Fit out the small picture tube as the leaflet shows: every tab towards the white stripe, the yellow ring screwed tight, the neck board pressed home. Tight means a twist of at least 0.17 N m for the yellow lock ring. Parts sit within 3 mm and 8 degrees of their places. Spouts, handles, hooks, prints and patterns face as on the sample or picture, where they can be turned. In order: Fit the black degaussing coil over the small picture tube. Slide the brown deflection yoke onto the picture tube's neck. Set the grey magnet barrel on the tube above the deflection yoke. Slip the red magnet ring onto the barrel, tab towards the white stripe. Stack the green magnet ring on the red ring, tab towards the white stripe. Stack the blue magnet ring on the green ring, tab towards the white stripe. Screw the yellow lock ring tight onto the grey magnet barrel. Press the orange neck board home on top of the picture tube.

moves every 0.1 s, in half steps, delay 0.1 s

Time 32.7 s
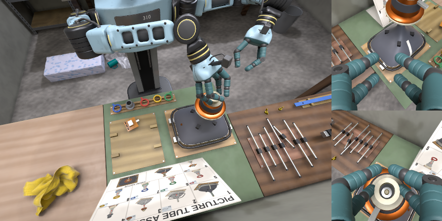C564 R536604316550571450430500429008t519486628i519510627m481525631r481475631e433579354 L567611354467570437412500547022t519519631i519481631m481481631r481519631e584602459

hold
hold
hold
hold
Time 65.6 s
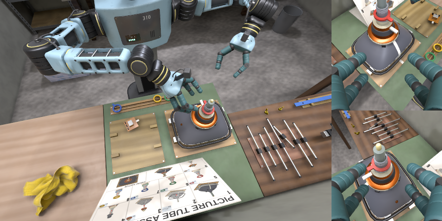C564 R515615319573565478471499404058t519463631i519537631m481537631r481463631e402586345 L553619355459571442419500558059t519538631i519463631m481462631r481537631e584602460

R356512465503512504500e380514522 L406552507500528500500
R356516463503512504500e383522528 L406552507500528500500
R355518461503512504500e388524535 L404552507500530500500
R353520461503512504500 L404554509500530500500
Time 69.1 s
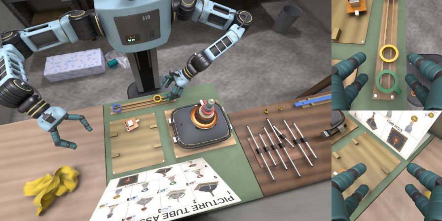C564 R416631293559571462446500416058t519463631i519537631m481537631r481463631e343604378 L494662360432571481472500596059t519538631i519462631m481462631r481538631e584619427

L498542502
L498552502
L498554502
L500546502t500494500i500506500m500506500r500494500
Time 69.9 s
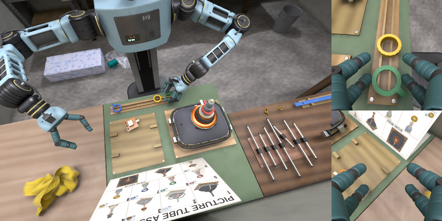C564 R416631293559571462446500416058t519463631i519537631m481537631r481463631e343603378 L494673360432571481472500596041t519528631i519471631m481470632r481530631e583623427

Lt500495498i500509497m500511497r500489497
Lt500493498i500512497m500514497r500486497
Lm500513497
hold
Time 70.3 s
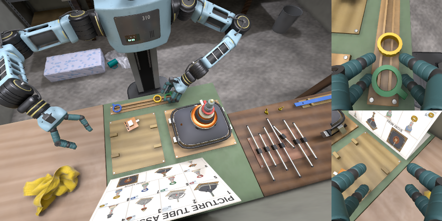C564 R416631293559571462446500416058t519463631i519537631m481537631r481463631e343604378 L494674360432571481472500596029t519523630i519479629m481471631r481529631e582624426

hold
L500486502500498500500
L501466504500494500500
L501436504500490500500
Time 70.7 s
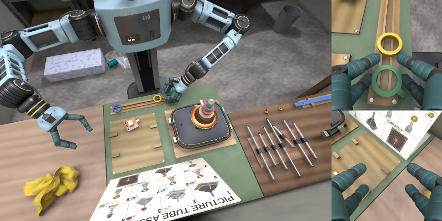C564 R416631293559571462446500416058t519463631i519537631m481537631r481463631e343604378 L494674360432571481472500596022t519522629i519483628m481471631r481529631e582624426

L501406504498486500500
L500382502500482500500
L498364502500480500500
L498356502500478500500
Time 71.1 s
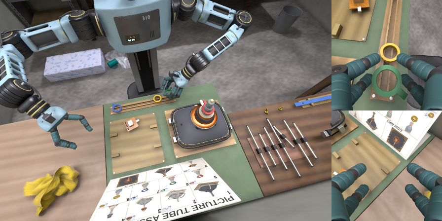C564 R416631293559571462446500416058t519463631i519537631m481537631r481463631e343604378 L494661360434571476466500594022t519522629i519483628m481471631r481529631e584619428

L500350502500478502500e505450495
L504350499498476502500e501446490
L511352492500476502500e502446488
L521356479500476500500
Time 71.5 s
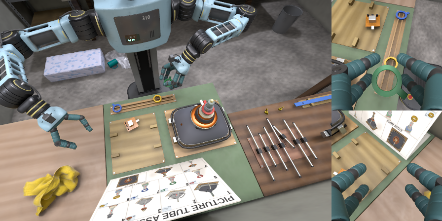C564 R416631293559571462446500416058t519463631i519537631m481537631r481463631e343603378 L494639359438571468455500589022t519522629i519483628m481471631r481529631e585612428

L532360465500476500500
L544368452498476500500
L555376442498476502500
L565390431498476502500
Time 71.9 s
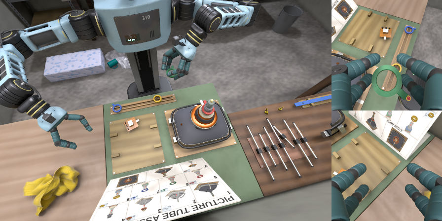C564 R416631293559571462446500416058t519463631i519537631m481537631r481463631e343603378 L500615353443572459442500581022t519522629i519483628m481471631r481529631e584603423

L574404421500476502500
L583428410500474500500
L590452401500474500500
L595482396498474498500
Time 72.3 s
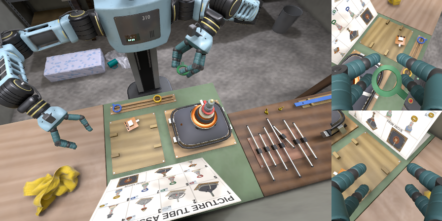C564 R416631293559571462446500416058t519463631i519537631m481537631r481463631e343603378 L509601343447571454433499575022t519522629i519483628m481471631r481529631e582600418

L597506394498474498500e488498473
L591528401498476498500e491504479
L583540412498476498500
L564544433498482498500
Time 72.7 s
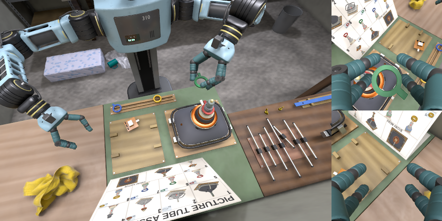C564 R416631293559571462446500416058t519463631i519537631m481537631r481463631e343603378 L524600326454571447424499565022t519521629i519483628m481471631r481529631e580599413

L544542454498486498500
L525530474
L511518490
hold
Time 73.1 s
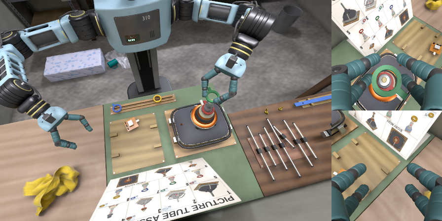C564 R416631293559571462446500416058t519463631i519537631m481537631r481463631e343603378 L532606317458571443419500559022t519521629i519483628m481471631r481529631e579601412

L502504502500498500500
hold
hold
hold
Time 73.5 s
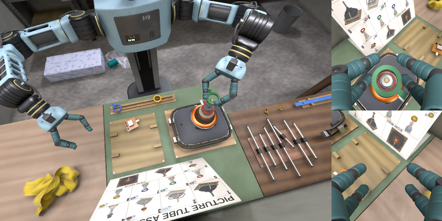C564 R416631293559571462446500416058t519463631i519537631m481537631r481463631e343603378 L532607316459571443418500558022t519522629i519483628m481471631r481529631e580602412

L498508502
L498520500
L498538500
L500548500500498500500
L500552502
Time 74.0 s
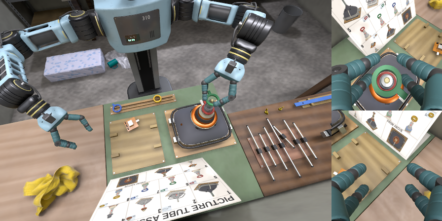C564 R416631293559571462446500416058t519463631i519537631m481537631r481463631e343603378 L532610316459571443418500558022t519522629i519483628m481471631r481529631e580603412

L501546504
L501542504
L500536502
L500534502
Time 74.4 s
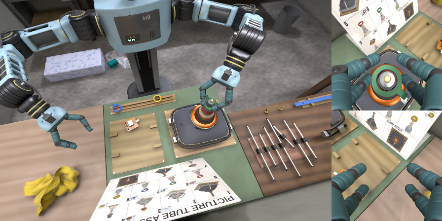C564 R416631293559571462446500416058t519463631i519537631m481537631r481463631e343603378 L532618316460571442418500557022t519522629i519483628m481471631r481529631e581606415

L500532502
L500526502
L501522504
L501514504
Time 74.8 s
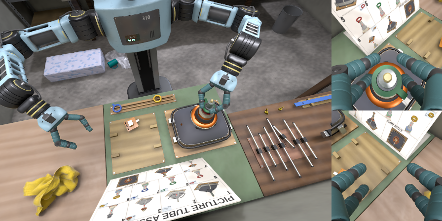C564 R416631293559571462446500416058t519463631i519537631m481537631r481463631e343603378 L532623316460571442418500557022t519522629i519483628m481471631r481529631e581607415

hold
L500502502
hold
hold
